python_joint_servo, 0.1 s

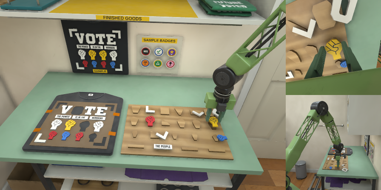R joints 8 32 123 0 25 49, 696 -90 34, 0 0 -100, -84 -55 0, 43. Torso joints 557. Base. Camera 572 606 648, 48 -63 -61, -79 -62 2
arm.servo_j([0.141, 0.566, 2.147, 0.003, 0.429, 0.850])
arm.gripper.move(0.043)
torso.move(0.557)
base.move(0.000, 0.000, 0.000)

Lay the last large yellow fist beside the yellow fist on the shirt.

arm.servo_j([0.136, 0.558, 2.138, 0.003, 0.447, 0.855])
arm.gripper.move(0.042)
